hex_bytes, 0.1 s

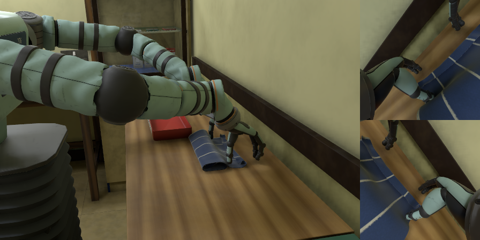R 152 371 769, 0 100 0, 95 0 32, 64, tips 12 0 105, 18 78 106, 4 77 106. L 122 371 929, 0 100 -1, -99 0 -15, 64, tips 12 0 105, 18 -77 106, 3 -77 105. Base. Camera 1191, -1 32 95, 100 3 0

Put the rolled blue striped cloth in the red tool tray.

7FD8027E58048058162AD8008008008008008008008008007FD7FF7E58008008002A6800800800800800800800800800800800800
